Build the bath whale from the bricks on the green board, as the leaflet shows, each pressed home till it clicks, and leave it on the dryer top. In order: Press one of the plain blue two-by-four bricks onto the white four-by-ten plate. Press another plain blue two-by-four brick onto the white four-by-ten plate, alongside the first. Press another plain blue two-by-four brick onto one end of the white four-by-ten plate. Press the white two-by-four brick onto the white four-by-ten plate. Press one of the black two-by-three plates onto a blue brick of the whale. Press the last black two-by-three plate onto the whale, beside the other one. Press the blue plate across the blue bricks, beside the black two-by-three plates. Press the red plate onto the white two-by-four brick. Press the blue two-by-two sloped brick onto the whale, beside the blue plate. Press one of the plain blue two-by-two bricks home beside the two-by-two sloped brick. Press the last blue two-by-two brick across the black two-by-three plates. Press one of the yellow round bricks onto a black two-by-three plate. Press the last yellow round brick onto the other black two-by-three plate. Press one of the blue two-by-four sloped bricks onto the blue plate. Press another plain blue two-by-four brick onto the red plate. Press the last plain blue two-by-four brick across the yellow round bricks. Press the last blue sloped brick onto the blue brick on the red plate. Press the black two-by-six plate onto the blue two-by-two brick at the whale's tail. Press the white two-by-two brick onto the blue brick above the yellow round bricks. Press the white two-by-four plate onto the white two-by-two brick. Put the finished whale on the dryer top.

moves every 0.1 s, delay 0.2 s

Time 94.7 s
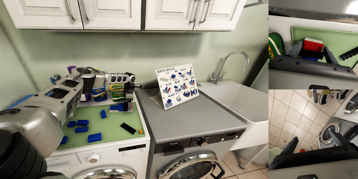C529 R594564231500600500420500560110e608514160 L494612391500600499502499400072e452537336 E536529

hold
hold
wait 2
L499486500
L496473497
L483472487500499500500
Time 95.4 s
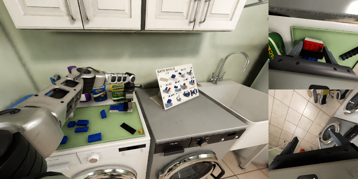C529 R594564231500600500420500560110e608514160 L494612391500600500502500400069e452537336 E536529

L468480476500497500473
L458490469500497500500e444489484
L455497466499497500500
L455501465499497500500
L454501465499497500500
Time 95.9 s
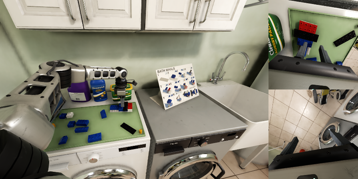C529 R594564231500600500420500560110e608514160 L480600380500600500505500400042e433530332 E536529

L454501465499497500500
L455500465499497500500
L455500465500497501500
L455500466500497501500
L454501466499497500500
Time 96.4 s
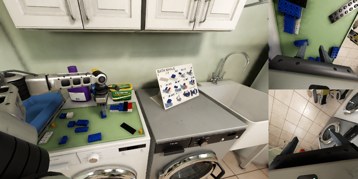C529 R594564231500600500420500560110e608514160 L458601364501600500510500401042e406535315 E536529

L454501466499497500500e473521451
L455501465499496500500e477520448
L456501465499497500500e482519447
L454500466499497501500e487517447
L456501467500497501500
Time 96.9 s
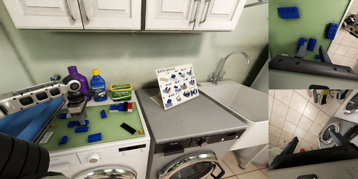C529 R594564231500600500420500560110e608514160 L432601344501600500517500401042e389546290 E536529

L462506471500497500500
L469513477
L482518487499499501500
L492520494e501504493
L498514498
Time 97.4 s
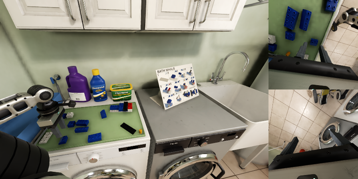C529 R594564231500600500420500560110e608514160 L412604329501600500521500402042e384551264 E536529

L500506500
hold
hold
L500500500
hold
L500501500
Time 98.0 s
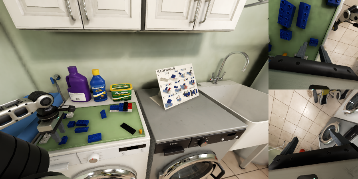C529 R594564231500600500420500560110e608514160 L411609329500600499522499402042e384552262 E536529

L500507500
L500513500
L500516500
L500515500
L500510500
L500505500
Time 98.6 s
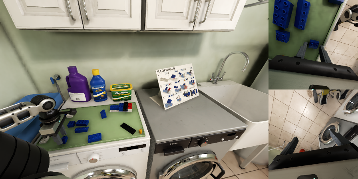C529 R594564231500600500420500560110e608514160 L411615329500600499522499402042e384553262 E536529

hold
hold
hold
L500500500500499500460
L500500500500499500460
L500500500500500500490
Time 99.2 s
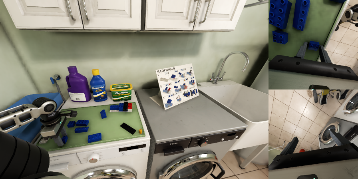C529 R594564231500600500420500560110e608514160 L411617329500600499522499402042e384553263 E536529

L500500500500500500490
L500500500500500500490
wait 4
L501486501e500502498
L503472504
L510462511500501500500
L519462520500502500500
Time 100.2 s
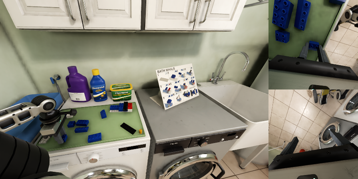C529 R594564231500600500420500560110e608514160 L411613329500600500522500403030e384553262 E536529

L528472529500503500500e503492542
L534484536500504500500e507492550
L537494539500504500500e511489553
L538498540500504500500
L538500540500503499500
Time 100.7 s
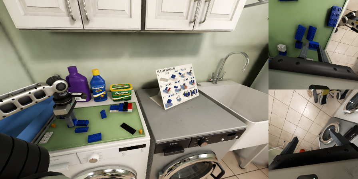C529 R594564231500600500420500560110e608514160 L424599343500600500517500402030e386549279 E536529

L538500540501503499500
L538500540501504500500
L538500540500504500500
L538500540500504500500
L538501539501504500500e540484537
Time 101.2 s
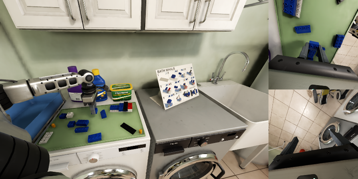C529 R594564231500600500420500560110e608514160 L443598362500600499512499401030e397539306 E536529

L538500540501504499500e544484534
L537501539501504499500
L531506534501503500500
L524513526501502500500
L514518516
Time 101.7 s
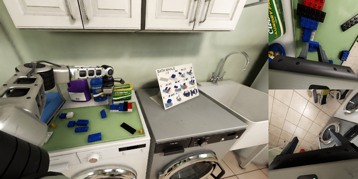C529 R594564231500600500420500560110e608514160 L465599384500600499504499400030e421530326 E536529

L505521506501501500500
L500514501
L500506500
L500501500
hold
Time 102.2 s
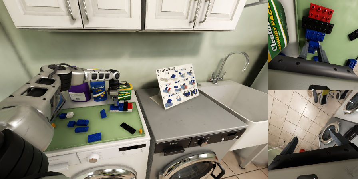C529 R594564231500600500420500560110e608514160 L470606390500600500502500400030e432533332 E536529

hold
L500502501
L500503501
L500503501499501500500
L500502500
L500501500500500500500
